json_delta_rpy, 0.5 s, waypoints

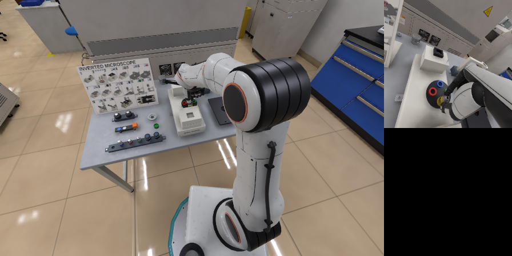R 661 225 835, -1 0 -100, 98 -18 -2, 8, tips 21 45 177, 23 85 178, 9 63 99, -14 59 88, -31 58 80. Base. Camera 15 163 1435, 59 5 -80, 9 -100 0

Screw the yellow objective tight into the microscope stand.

{"arm": {"position": {"x": 0.0, "y": 0.7, "z": 0.3}, "grip": 0.08, "thumb": {"thumb_x": -11.4, "thumb_y": -0.5, "thumb_z": -0.5}, "index": {"index_x": 11.2, "index_y": 0.3, "index_z": -0.6}, "middle": {"middle_x": 0.0, "middle_y": -0.1, "middle_z": -0.4}, "ring": {"ring_x": 0.0, "ring_y": 0.0, "ring_z": 0.2}, "little": {"little_x": 0.6, "little_y": 0.1, "little_z": -0.4}}}
